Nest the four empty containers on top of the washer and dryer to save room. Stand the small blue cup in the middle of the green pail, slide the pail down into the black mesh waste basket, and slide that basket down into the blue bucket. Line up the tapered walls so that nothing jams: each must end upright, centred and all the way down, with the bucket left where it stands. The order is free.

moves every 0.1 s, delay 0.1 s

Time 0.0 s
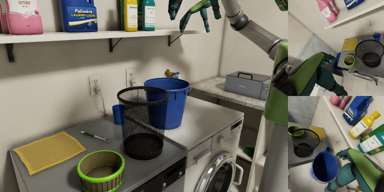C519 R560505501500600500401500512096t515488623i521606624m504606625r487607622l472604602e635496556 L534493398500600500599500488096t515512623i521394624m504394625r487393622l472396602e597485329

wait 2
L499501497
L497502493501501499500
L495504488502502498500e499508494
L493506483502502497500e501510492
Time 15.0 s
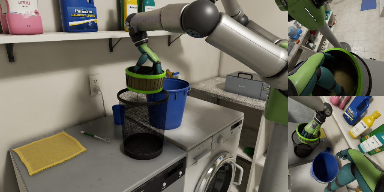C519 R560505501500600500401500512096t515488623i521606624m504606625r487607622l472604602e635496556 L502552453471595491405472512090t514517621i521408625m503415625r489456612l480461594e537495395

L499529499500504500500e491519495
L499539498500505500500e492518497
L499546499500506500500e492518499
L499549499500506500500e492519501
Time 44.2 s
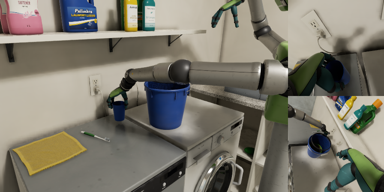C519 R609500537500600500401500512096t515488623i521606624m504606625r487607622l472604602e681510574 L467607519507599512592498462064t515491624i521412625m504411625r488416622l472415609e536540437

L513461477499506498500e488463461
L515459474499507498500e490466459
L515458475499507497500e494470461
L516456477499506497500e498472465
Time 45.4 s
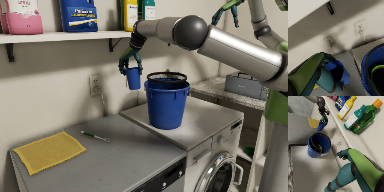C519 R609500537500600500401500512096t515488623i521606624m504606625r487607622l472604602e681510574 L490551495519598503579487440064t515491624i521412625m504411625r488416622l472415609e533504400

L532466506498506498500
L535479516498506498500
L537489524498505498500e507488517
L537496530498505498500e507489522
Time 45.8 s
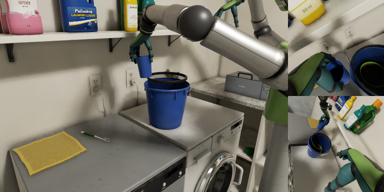C519 R609500537500600500401500512096t515488623i521606624m504606625r487607622l472604602e681510574 L504539499522598499573483434064t515492625i521412625m504411625r488416622l472415609e536498400

L536498531499505498500e506492524
L536500530499505498500e506495525
L535500530499504498500e507495526
L533500529499504498500e508496526
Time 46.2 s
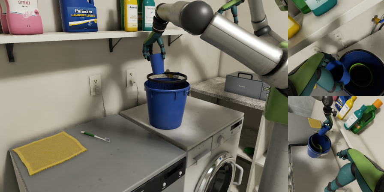C519 R609500537500600500401500512096t515488623i521606624m504606625r487607622l472604602e681510574 L520538512524597495568480429064t515491625i521412625m504411625r488416622l472415609e539494410

L528500524499504499500
L521500517499503499500
L513500511
L506500506
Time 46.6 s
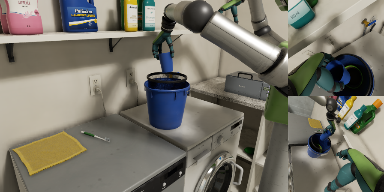C519 R609500537500600500401500512096t515488623i521606624m504606625r487607622l472604602e681510574 L532538521525596492564477427064t515491625i521412625m504411625r488416622l472415609e542493421

hold
hold
hold
L500508500500501500500t501488499
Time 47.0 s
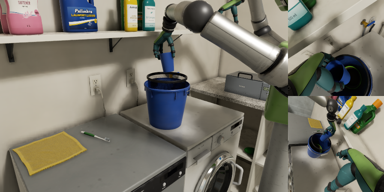C519 R609500537500600500401500512096t515488623i521606624m504606625r487607622l472604602e681510574 L532538522525596493564477427064t514491625i521412625m504411625r488416622l472415609e542493421

L500518501
L499530502499501500500
L499539502e494513503
L499546502499501499500e493515503
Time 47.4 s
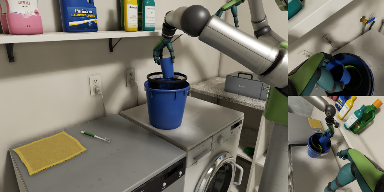C519 R609500537500600500401500512096t515488623i521606624m504606625r487607622l472604602e681510574 L532550522525596491563477426064t515491624i521412625m504411625r488416622l472415609e540497422

L499549502499502499500e492519505
L498549503e492520506
L499549503e493520506
L499548501499500500500e494520506
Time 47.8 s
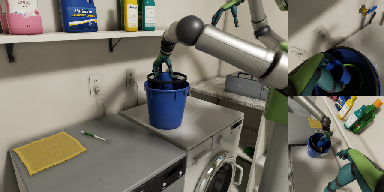C519 R609500537500600500401500512096t515488623i521606624m504606625r487607622l472604602e681510574 L532572523526596490561475425064t515491624i521412625m504411625r488416622l472415609e537506424

L499546501e495520507
L499546501e496520507
L500545501500501499500e496521507
L500542501e497520507
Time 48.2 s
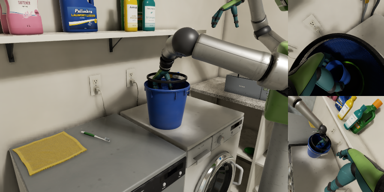C519 R609500537500600500401500512096t515488623i521606624m504606625r487607622l472604602e681510574 L532589523527596489561474425064t515491624i521412625m504411625r488416622l472415609e535512427

L499538501500500500500
L499530500
L499522500
L499515501
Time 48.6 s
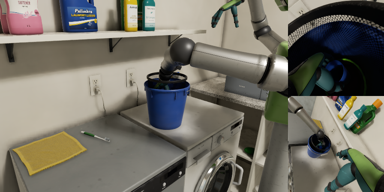C519 R609500537500600500401500512096t515488623i521606624m504606625r487607622l472604602e681510574 L532604524527596489560474425064t515491624i521412625m504411625r488416622l472415609e534521430

L498510502501500501500
L497506504503500502500
L496503504503500503500
L497501502502500502500
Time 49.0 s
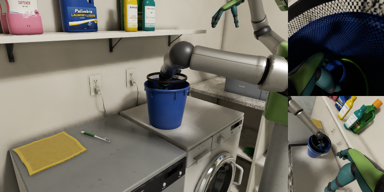C519 R609500537500600500401500512096t515488623i521606624m504606625r487607622l472604602e681510574 L530608525525597492561478424064t515491624i521412625m504412626r488416622l472415609e534524431

L499500501m500505499
hold
hold
hold
